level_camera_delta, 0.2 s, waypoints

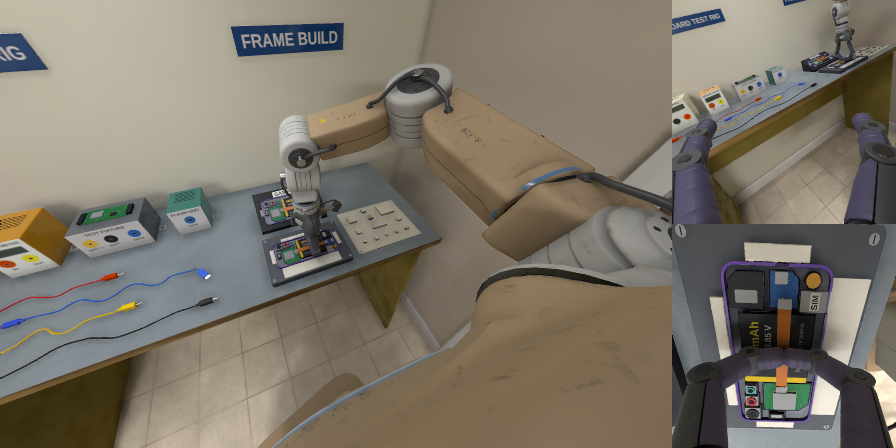R -66 487 389, 0 100 0, 38 0 -93, 0, tips 0 -7 129, 0 6 130. L -474 352 -253, 12 7 99, 96 25 -14, 126, tips 0 75 146, 0 -74 147. Base. Head -37 45. Camera 1332, 0 71 70, 100 0 0

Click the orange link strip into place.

R500506500500500500500t500515489i500476482 L500500500500500500500 B500500500 E501500
